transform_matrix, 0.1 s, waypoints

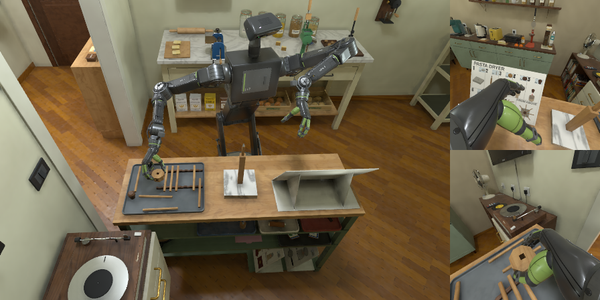R 433 -610 940, 63 29 -72, 43 -90 0, 52, tips 15 12 124, 24 79 125, 6 79 126, -10 42 56, -22 41 51. L 464 53 1141, 21 -62 -76, -95 -31 -1, 96, tips 15 12 123, 21 -106 124, 4 -106 125, -13 -107 122, -28 -104 102. Base. Camera 1326 -527 1999, -67 19 -72, 26 97 2
right matrix: 0.653 0.426 0.626 0.433 0.308 -0.905 0.294 -0.610 0.692 0.001 -0.722 0.940; gripper: 0.052; thumb: 0.015 0.012 0.124; index: 0.024 0.079 0.125; middle: 0.006 0.079 0.126; ring: -0.010 0.042 0.056; little: -0.022 0.041 0.051
left matrix: 0.232 -0.951 0.206 0.464 -0.725 -0.310 -0.615 0.053 0.649 -0.007 -0.761 1.141; gripper: 0.096; thumb: 0.015 0.012 0.123; index: 0.021 -0.106 0.124; middle: 0.004 -0.106 0.125; ring: -0.013 -0.107 0.122; little: -0.028 -0.104 0.102
base: 0.000 0.000 0.000

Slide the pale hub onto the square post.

right matrix: 0.648 0.427 0.631 0.445 0.301 -0.904 0.303 -0.549 0.700 -0.007 -0.714 0.978; gripper: 0.037; thumb: 0.017 0.043 0.118; index: 0.023 0.065 0.123; middle: 0.006 0.062 0.121; ring: -0.011 0.043 0.055; little: -0.021 0.042 0.051
left matrix: 0.233 -0.950 0.209 0.465 -0.727 -0.313 -0.612 0.054 0.647 -0.009 -0.763 1.141
base: 0.000 0.001 0.000
